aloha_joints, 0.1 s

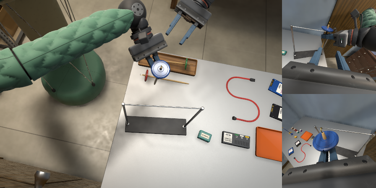R joints 86 -1 -99 98 -151 90 -74, 752 307 1134, 83 4 -56, -1 -100 -8, 6. L joints 3 59 5 114 116 -62 -41, 670 415 1168, 36 -86 -36, -87 -45 21, 46. Torso joints 823. Camera 985 96 1758, -30 18 -94, 49 87 1
[0.058, 1.034, 0.088, 1.984, 2.029, -1.083, -0.714, 0.41, 1.505, -0.009, -1.726, 1.704, -2.632, 1.579, -1.293, 0.06, 0.823]

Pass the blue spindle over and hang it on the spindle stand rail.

[0.049, 1.038, 0.097, 1.978, 2.032, -1.092, -0.726, 0.41, 1.561, -0.080, -1.905, 1.606, -2.599, 1.615, -1.114, 0.00, 0.827]
